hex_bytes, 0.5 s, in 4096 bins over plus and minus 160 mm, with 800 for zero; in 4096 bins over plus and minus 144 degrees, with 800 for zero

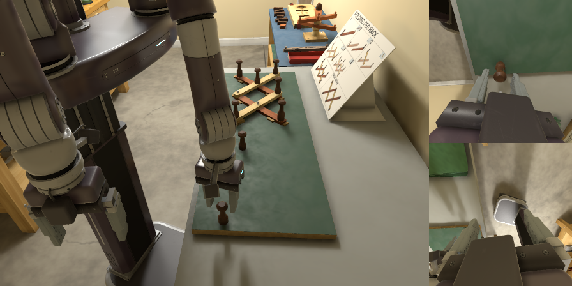R -230 406 301, 0 100 0, -100 0 -4, 94. L -18 544 472, 0 100 0, 94 0 -33, 46. Base. Camera 633, -4 61 79, 100 7 0

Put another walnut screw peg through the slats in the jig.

8008008008008008000007F67F99707FE7FD800817800800800
